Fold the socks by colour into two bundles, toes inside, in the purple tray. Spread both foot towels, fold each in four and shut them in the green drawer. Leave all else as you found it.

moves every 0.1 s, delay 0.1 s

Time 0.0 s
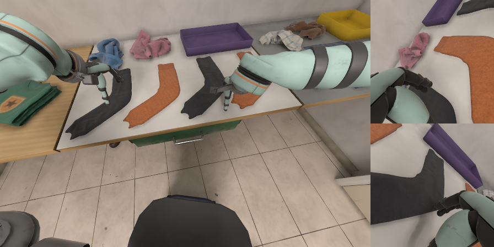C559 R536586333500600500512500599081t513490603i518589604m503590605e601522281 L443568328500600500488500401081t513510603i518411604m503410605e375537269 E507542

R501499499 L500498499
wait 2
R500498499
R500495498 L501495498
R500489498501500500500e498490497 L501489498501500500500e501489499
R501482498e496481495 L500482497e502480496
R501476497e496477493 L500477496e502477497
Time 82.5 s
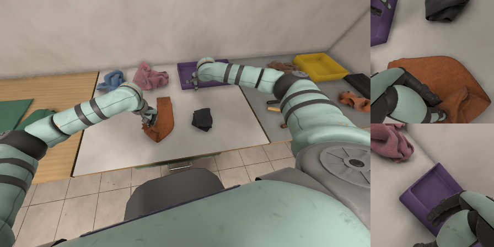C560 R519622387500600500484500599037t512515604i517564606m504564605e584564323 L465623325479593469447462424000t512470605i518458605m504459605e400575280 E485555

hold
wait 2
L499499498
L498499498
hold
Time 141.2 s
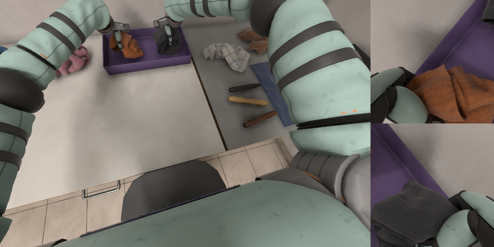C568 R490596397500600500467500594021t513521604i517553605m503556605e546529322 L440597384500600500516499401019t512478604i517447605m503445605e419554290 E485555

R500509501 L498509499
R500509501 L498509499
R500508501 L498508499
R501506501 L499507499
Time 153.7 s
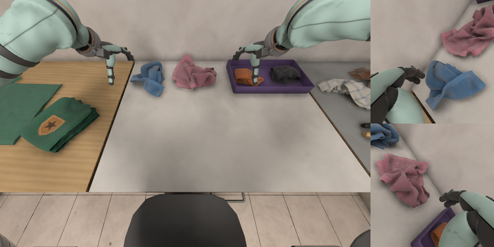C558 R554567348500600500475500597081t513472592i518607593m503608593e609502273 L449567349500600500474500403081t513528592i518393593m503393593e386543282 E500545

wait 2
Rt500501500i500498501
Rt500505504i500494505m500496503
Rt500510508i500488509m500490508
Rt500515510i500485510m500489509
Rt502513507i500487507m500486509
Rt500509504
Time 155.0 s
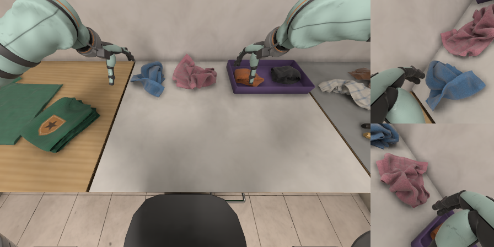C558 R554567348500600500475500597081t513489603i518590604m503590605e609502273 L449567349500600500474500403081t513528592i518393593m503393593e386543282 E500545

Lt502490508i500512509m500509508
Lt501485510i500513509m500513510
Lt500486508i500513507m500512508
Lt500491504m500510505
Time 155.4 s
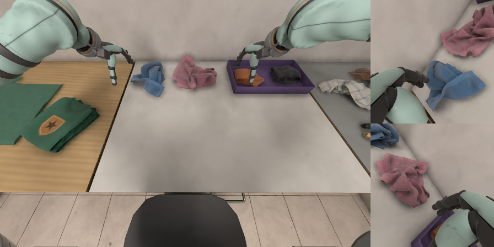C558 R554567348500600500475500597081t513489603i518590604m503590605e609502273 L449567349500600500474500403081t514515601i518406602m503404603e386543282 E500545

Lt499495502
hold
Rt500501500i500496501m500499500 Lt499498501i500503501m500503501
R490500501t500506501i500489501m500493500 L497498498t500493501i500511501m500508500
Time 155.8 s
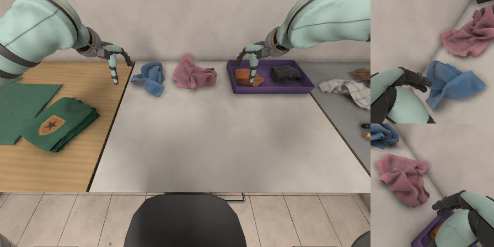C558 R554567348500600500475500597081t513489603i518589604m503590605e609502273 L449567349500600500474500403081t513510603i518411604m503410605e386543282 E500545

R476501503500498500500t500512501i500484501m500488500 L492499497500501500500t500488501i500516501m500513500
R465502505500497500500t500516501i500487500m500488500 L487499497500502500500t500488501i500514501m500512500
R459502507500498500500t499514500i500488500m500488500 L485499497i500512500m500512500
R455502507500497500500t499512500i500494500m500488500 L484499497500501500500t500494499i500506500m500512500
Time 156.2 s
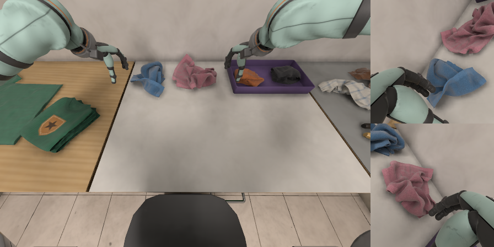C558 R540568351500600499472501596057t513504605i518572605m503577605e599501281 L444567348500600500473500404059t513497606i518428605m503424605e383543279 E500545

R453503507501497500500t500506500i500494500m500489500e460498524 L484499497500502500500t500496498i500505500m500511500
R451504508501497500500t500506500i500496500m500495500 L483499496500502500500t500493499i500504500m500505500
R451503509501496500500t500502500i500499500m500500499 L482499496500502500500t500499500i500502500m500501500
R452504509501496500500t501514498i500492499m500497499 L481499496500502500500t501487499i500511499m500505499
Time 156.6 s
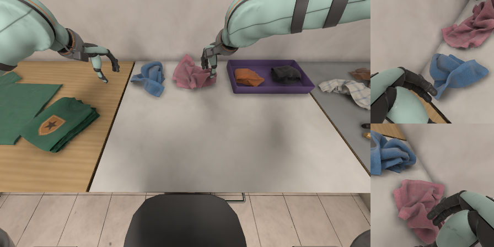C558 R518570355501600499467501594043t513512604i518566605m503568605e582500291 L436567347500600500470500405046t513492604i518433605m503433605e379542273 E500545

R454505509501497501500t500501500i500499500m500498500 L481499496500502500500t500497500i500501500m500502500
R458506509501497501500t501510499i500492499m500495500 L482500496501502500500t500496500
R461506509t500495501i500503501m500499501 L482499496501502500500
R466508509500498500500e464516511 L481499496500502500500
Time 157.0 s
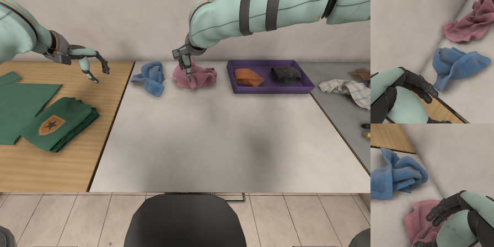C558 R498573360501600500463501593031t513519604i518561605m503564605e566506298 L427568346501600501467501406040t513487604i518435605m503435605e376541266 E500545

R470512510500497500500 L479500496500503500500
R472517511501498501500 L478501496500503500500
R473521511501498501500 L477502496500503501500
R474523511 L476501496500503501500
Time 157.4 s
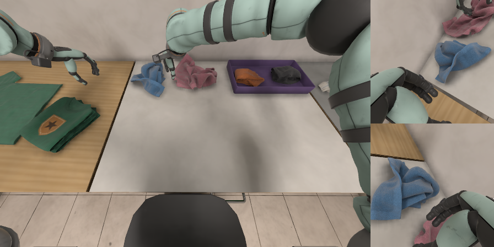C558 R485581365501600499460501591039t513514605i518565606m503565606e552515302 L417569345500600501462501407040t513487604i518435605m503435605e373540260 E500545

R476523510501499501500 L477501495500503500500
R479522510501498501500 L479501495500503500500
R482519509 L482501496
R490512505 L489500497500501500500
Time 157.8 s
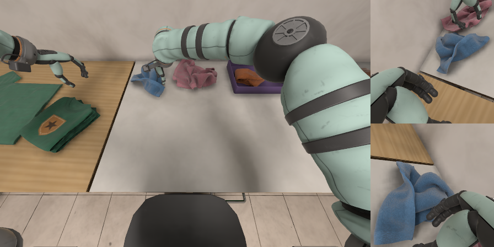C558 R474591370500600499457501591039t513513605i518566606m503565606e541529303 L408570343501600500459501409040t513487604i518435605m503435605e371538255 E500545

L496499498
R502499499501500500500
hold
R502498499
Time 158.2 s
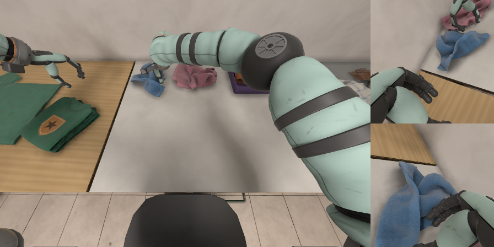C558 R473593371500600500457500590039t513513605i518566606m503565606e539530303 L406570343501600500458501409040t513487604i518435605m503435605e371538254 E500545

hold
R501499499500501500500t500497500i500503500m500503500
R502501500501505500500t500496500m500504500
R504504500501510500500
R504506500500512500500
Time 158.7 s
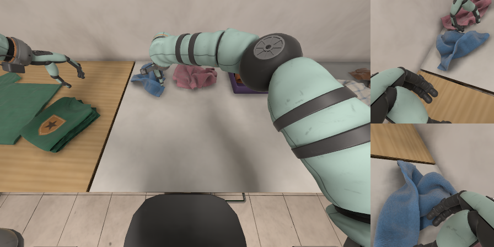C558 R474594371500600500462500593044t513511605i518568606m503568606e538530302 L406570343501600500458501409040t513487604i518435605m503435605e371538254 E500545

R504506501500513500500
R503507500501511500500
R503507499501509500500
R502507498500507500500
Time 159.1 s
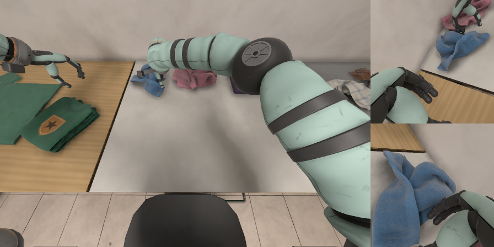C558 R475597372500600501479500598046t513510605i518568606m503569606e534532301 L406570343501600500458501409040t513487604i518435605m503435605e371538254 E500545

R501507498500505500500e490509497
R501507497500503500500e491508498
R500506497500503500500e493509497
R500506497e493509498
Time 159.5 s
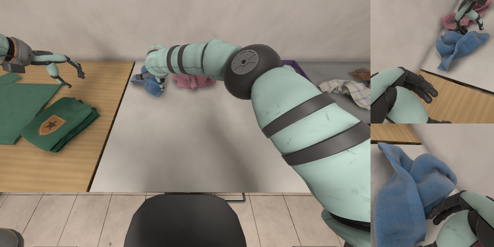C558 R475602372500600500487500599046t513510605i518568606m503569606e531535300 L406570343501600500458501409040t513487604i518435605m503435605e371538254 E500545

R500504497501502500500e495508498
R501501498e497506499
hold
hold
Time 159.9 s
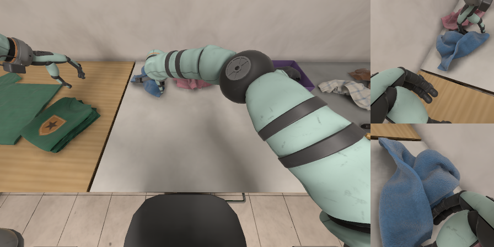C558 R474604372500600501489499599046t513510605i518568606m503569606e530536300 L406570343501600500458501409040t513487604i518435605m503435605e371538254 E500545

R501498498
hold
Rt500505500i500496500m500496500
Rt500506500i500495500m500495500
Rm500495500
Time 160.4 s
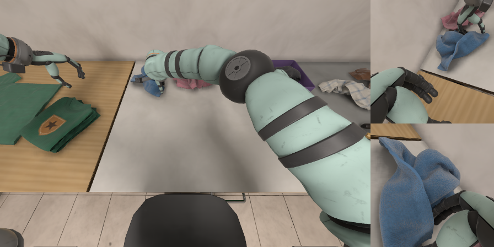C558 R474604371500600501489499599043t513511605i518567606m503567606e530535300 L406570343501600500458501409040t513487604i518435605m503435605e371538254 E500545

Rt500505500i500494500m500494500
Rt500505500i500494500m500494500
Ri500493500m500494500
Rt500505500i500493500m500494500
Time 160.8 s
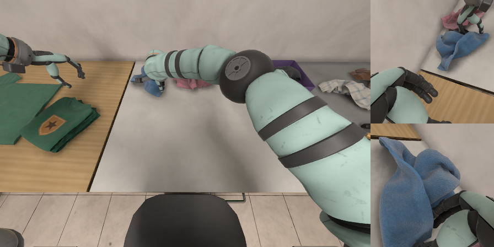C558 R474604371500600501489499599030t513518605i518560606m503560606e530535300 L406570343501600500458501409040t513487604i518435605m503435605e371538254 E500545

Rt500505500i500493500m500494500
Rt500505500i500493500m500494500
Rt500505500i500493500m500494500
Rt500505500i500493500m500494500
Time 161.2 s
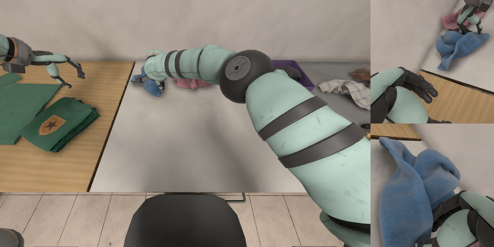C558 R474604371500600501489499599017t513523605i518552606m504553606e530535300 L406570343501600500458501409040t513487604i518435605m503435605e371538254 E500545

Rt500506499i500493499m500494499
Rt499506499i500493499m500494499
Rt499506500i500493499m500494500
Rm500495500
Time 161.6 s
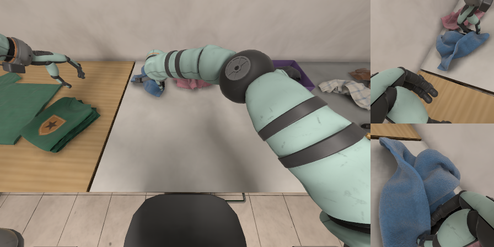C558 R474604371500600501489499599004t513529604i518544606m504546605e530535300 L406570343501600500458501409040t513487604i518435605m503435605e371538254 E500545

Rt500505500i500494498m500495500
Rt500507499m500494499
Rt500508499i499496499m500496500
Rt502522491i497487494m501494496
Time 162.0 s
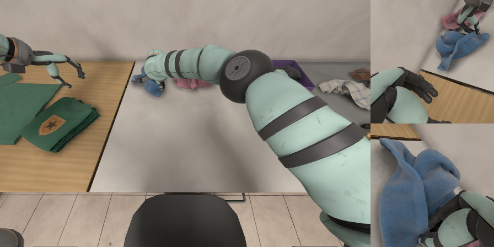C558 R474604371500600501489499599000t512529606i519542606m503541606e530535300 L406570343501600500458501409040t513487604i518435605m503435605e371538254 E500545

Rt505536481i496477487m501489493
Rt507543472i494471482m501485490
hold
R502498498i494472482
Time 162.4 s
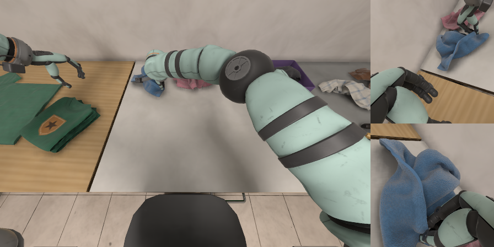C558 R474604371500600501489499599000t511533605i519541605m504541605e530535300 L406570343501600500458501409040t513487604i518435605m503435605e371538254 E500545

hold
hold
R501498497
hold
hold
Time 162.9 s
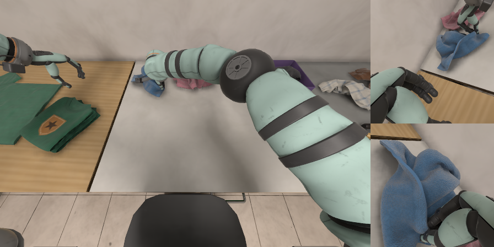C558 R474604371500600501489499599000t511533605i519540605m504541605e530535300 L406570343501600500458501409040t513487604i518435605m503435605e371538254 E500545

hold
hold
R502498497
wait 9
R502498498
hold
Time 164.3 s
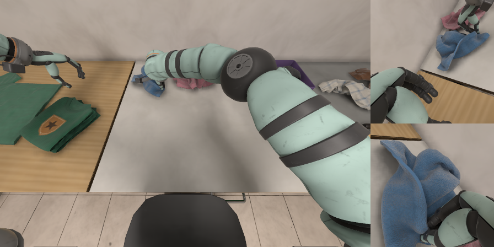C558 R474604371500600501489499599000t511533605i519540605m504541605e531534300 L406570343501600500458501409040t513487604i518435605m503435605e371538254 E500545

R502498499
hold
hold
R502494497
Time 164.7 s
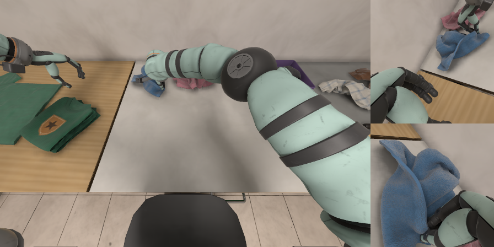C558 R474604371500600501489499599000t511533605i519540605m504541605e531535300 L406570343501600500458501409040t513487604i518435605m503435605e371538254 E500545

R502489496
R502486495
R503484495
R503484495
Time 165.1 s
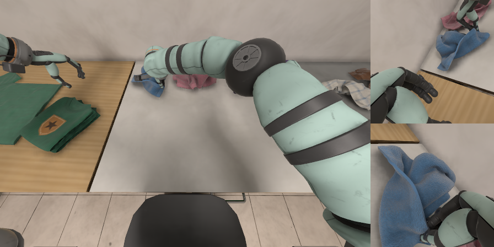C558 R475599370500600501489499599000t511533605i519540605m504541605e532530300 L406570343501600500458501409040t513487604i518435605m503435605e371538254 E500545

R502484496
R502485496
R502488496499500500500
R502492497
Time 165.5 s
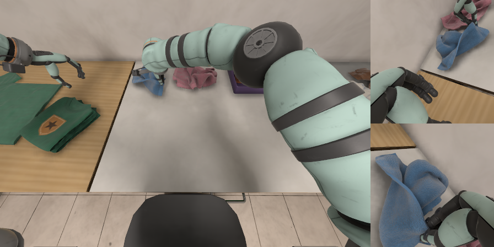C558 R475593368500600500489500599000t511533605i519540605m504541605e534526300 L406570343501600500458501409040t513487604i518435605m503435605e371538254 E500545

hold
hold
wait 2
R501494489502501500500
R501490479503502500500e500476493
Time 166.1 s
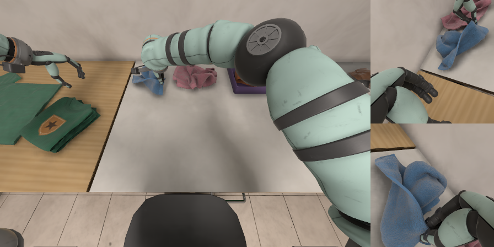C558 R475592368500600500489500599000t511533605i519540605m504541605e535523300 L406570343501600500458501409040t513487604i518435605m503435605e371538254 E500545

R501487473503503501500
R501485471502504501500
R501485469502504500500
R501488468503504500500
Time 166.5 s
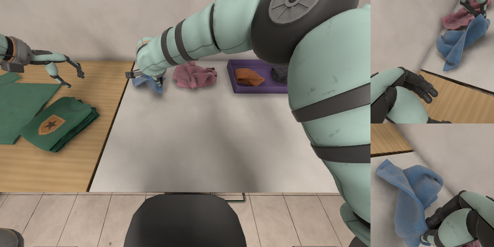C559 R475587356499600505494495600000t511533604i519540605m504541605e534509295 L406570343501600500458501409040t513487604i518435605m503435605e371538254 E500545

R501490468503503500500
R502492468502503499500
R504495468502504499500
R506498469502504500500e498489492
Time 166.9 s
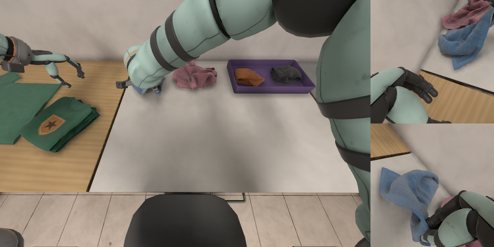C559 R475583343500600510499490600000t511533604i519540605m504541605e532499287 L406570343501600500458501409040t513487604i518435605m503435605e371538254 E500545

R509500468501504500500e502490494
R514500468501504500500
R517500467502503500500
R519500467502503500500
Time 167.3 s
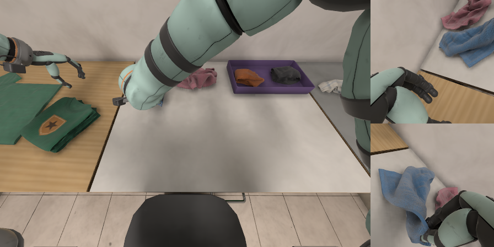C558 R480584329500599513505487599000t511534604i519540605m504541605e532492283 L406570344501600500458501409040t513487604i518435605m503435605e371538255 E500545

R521501467501504499500
R523501467501504499500e505492495
R523501468501504499500e506494497
R523502470501504499500e505496499
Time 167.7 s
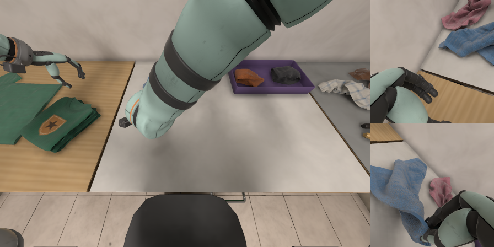C558 R489585315501599516510484598000t511534604i519540605m504541605e533487278 L406570344501600500458501409040t513487604i518435605m503435605e371538255 E500545

R522501472501503499500e505497500
R519501474500503500500e499494493
R513500481500502500500e487489479
R506499491e487492482
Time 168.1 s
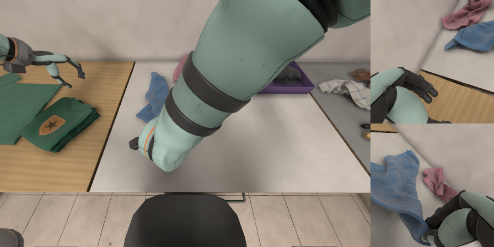C558 R497586303502599517515483597000t511534604i519540605m504541605e531483273 L406570344501600500458501409040t513487604i518435605m503435605e371538255 E500545

hold
hold
hold
hold
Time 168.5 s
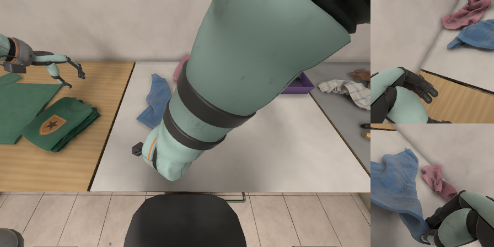C558 R498586303503599517515483597000t511534604i519540605m504541605e530483272 L406570344501600500458501409040t513487604i518435605m503435605e371539255 E500545

hold
L501498498
hold
hold
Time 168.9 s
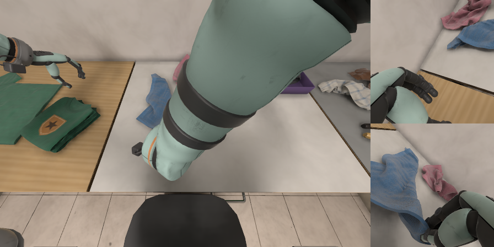C558 R498586303503599517515483597000t511534604i519540605m504541605e530483272 L406570344501600500458501409040t513487604i518435605m503435605e371538255 E500545

hold
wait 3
R502499500499496500500e511504512 L511501496
R504499502498492500500e525508524 L521504493500499501500
R505499504497489501500e533511529 L527505492500498501500
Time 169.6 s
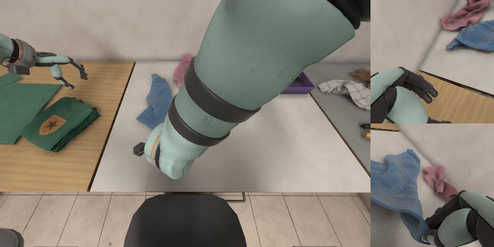C558 R499586303502599515509485598000t511534604i518540605m504541605e536484276 L411572342500600500459500409040t513487604i518435605m503435605e372539255 E500545

R505499505496487501500e537512528 L530506491500498500500
R505498505497486500500e536512522 L533507490500498499500
R505499504497486500500e534510517 L534508489500498500500
R504499505496485499500 L533508489500498500500
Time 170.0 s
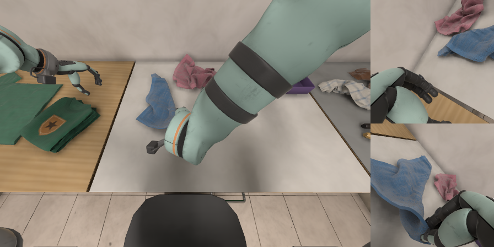C558 R500586305499600510488490599000t511534604i518540605m504541605e551488285 L424576338500600500462500408040t513487604i518435605m503435605e372540257 E500545

R504498505496485499500 L534507489500498500500
R505499504496486500500 L533507490500498500500
R505499504496487499500 L531507491
R504499504497488499500 L527506491499499500500
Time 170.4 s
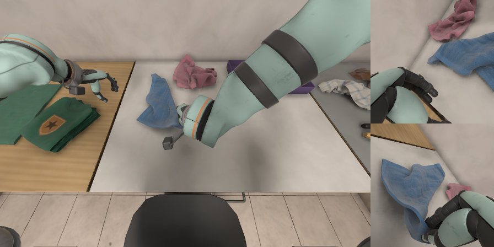C558 R501586308500600503467497594000t510535604i518540605m504540605e563492289 L438580334500600501464500407040t513487604i518435605m503435605e374544264 E500545

R502498503497490499500 L523505492500498500500
R502498501498494500500 L514502495
hold
hold
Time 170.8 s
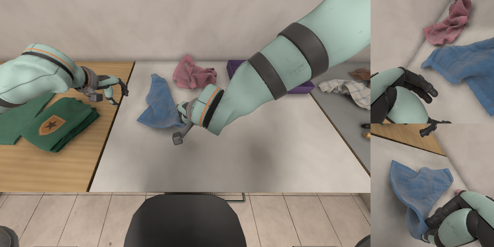C558 R502586309500600500457500590000t511535604i518539605m504540605e568493289 L444582332499600500466500406040t513487604i518435605m503435605e376546267 E500545

hold
hold
R501499499
R501500500
hold
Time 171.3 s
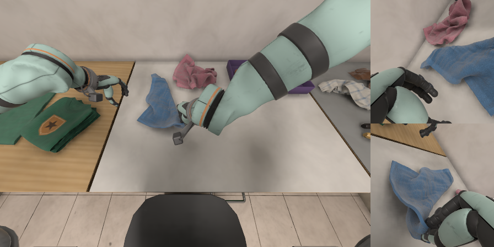C558 R502586309500600500458500591000t511535604i518539605m504540605e568493289 L444582332500600500466500406040t513487604i518435605m503435605e376546267 E500545

hold
L501498499
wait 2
Re511515509
R500499498e523534519
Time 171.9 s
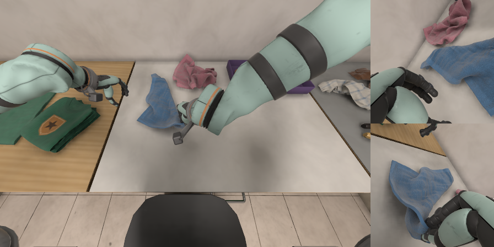C558 R502587309500600500458500591000t511535604i518539605m504540605e570495291 L444581332500600500466500406040t513487604i518435605m503435605e376546268 E500545

R501499499500500500500e528543521
Re525545518
Re521548516 Le500502501
Re517550513
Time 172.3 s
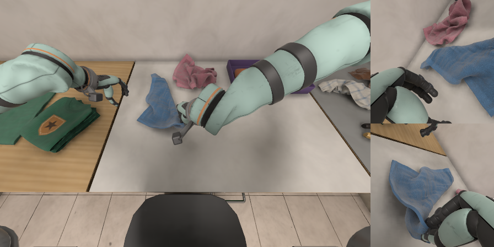C558 R502586309500600500458500591000t511535604i518539605m504540605e580514298 L444581332500600500466500406040t513487604i518435605m503435605e376546267 E500545

Re513551510
Re512554508
Re507554505
Re503539502
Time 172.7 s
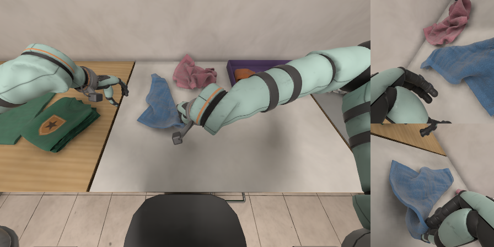C558 R502586309500600500458500591000t511535604i518539605m504540605e585537302 L444581332500600500466500406040t513487604i518435605m503435605e376546267 E500545

hold
hold
hold
L502500499500501500500i500501500
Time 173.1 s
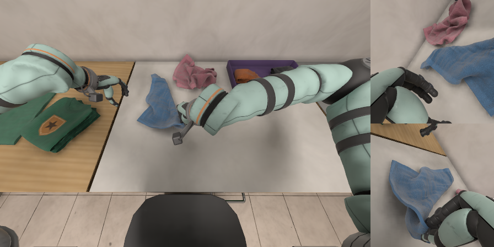C558 R502587309500600500458500591000t511535604i518539605m504540605e585541302 L444582332500600500466500406040t513487604i518435605m503435605e376546267 E500545

L508506498499505500500t500495500i500505500m500504500
L514513496499510500500
L518518494500514500500m500504500
R501498499 L519520494500515500500t500491498i500506499m500503499
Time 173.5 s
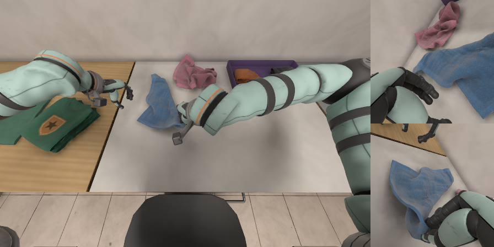C558 R502587309500600500458500591000t511535604i518539605m504540605e585541302 L449587331499600500453499412032t513483604i518439605m503439605e377551269 E500545

L518520494500513499500t500499500i500501500m500501500
L515520495500511499500t500493499i500505499m500503500
L511518496500508500500t500503501i500497501m500499501
L509516496500505500500
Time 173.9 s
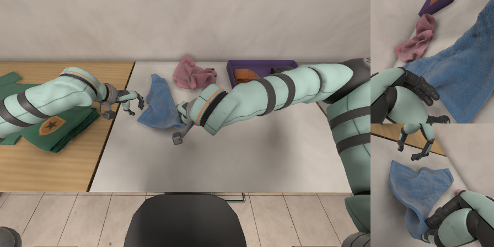C558 R502587309500600500458500591000t511535604i518539605m504540605e585540302 L456597329500600499439499421024t513478604i518443605m503441605e379559271 E500545

L507514497501504500500
L505513498i500499500
L503507498500501500500
hold
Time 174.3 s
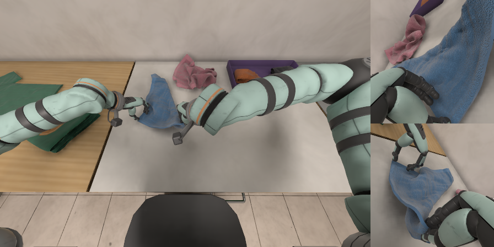C558 R502587309500600500458500591000t511535604i518539605m504540605e585540302 L458603328500600500436500423030t513482605i518440606m503439606e381563271 E500545

hold
L501500499
L501503500
L500504500
